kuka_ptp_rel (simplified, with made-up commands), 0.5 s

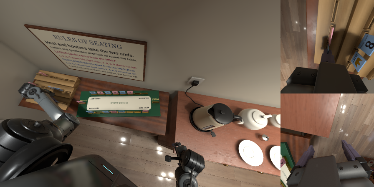R joints -28 13 -17 132 16 -102 49, 252 -204 936, 0 0 -100, -69 -73 0, 94. L joints 2 18 85 73 17 -91 9, 59 740 862, 1 0 -100, 93 36 0, 2. Torso joints 566. Base. Camera 207 31 1674, 31 20 -93, 55 -84 0

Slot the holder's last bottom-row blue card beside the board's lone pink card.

L: PTP_REL {A1 -2.22, A2 -1.59, A3 -3.29, A4 9.48, A5 1.92, A6 -8.18, A7 2.03}
L: GRIP(0.0)
